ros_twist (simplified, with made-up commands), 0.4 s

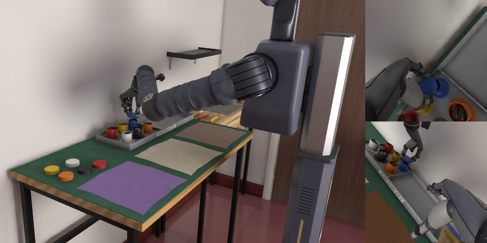R 496 -283 122, 27 12 -96, 87 41 29, 96, tips 15 -12 123, 21 106 124, 4 106 125, -13 107 122, -28 104 102. L 668 -63 87, -1 0 -100, -95 31 1, 37, tips 15 -20 124, 23 -72 125, 5 -72 125, -10 -43 56, -22 -42 51. Base. Camera -226 1129 541, 45 -84 -31, -87 -49 5

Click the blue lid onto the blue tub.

right_twist: {linear: {x: 0.000, y: 0.000, z: 0.000}, angular: {x: 0.00, y: 0.00, z: 0.00}}
right_gripper: {position: 0.096}
right_thumb: {thumb_x: 0.000, thumb_y: 0.000, thumb_z: 0.000}
right_index: {index_x: 0.000, index_y: 0.000, index_z: 0.000}
right_middle: {middle_x: 0.000, middle_y: 0.000, middle_z: 0.000}
right_ring: {ring_x: 0.000, ring_y: 0.000, ring_z: 0.000}
right_little: {little_x: 0.000, little_y: 0.000, little_z: 0.000}
left_twist: {linear: {x: 0.006, y: -0.013, z: -0.033}, angular: {x: 0.00, y: 0.00, z: 0.00}}
left_gripper: {position: 0.022}
left_thumb: {thumb_x: 0.000, thumb_y: 0.000, thumb_z: 0.000}
left_index: {index_x: 0.000, index_y: 0.000, index_z: 0.000}
left_middle: {middle_x: 0.000, middle_y: 0.000, middle_z: 0.000}
left_ring: {ring_x: 0.000, ring_y: 0.000, ring_z: 0.000}
left_little: {little_x: 0.000, little_y: 0.000, little_z: 0.000}
cmd_vel: {linear: {x: 0.000, y: 0.000}, angular: {z: 0.000}}
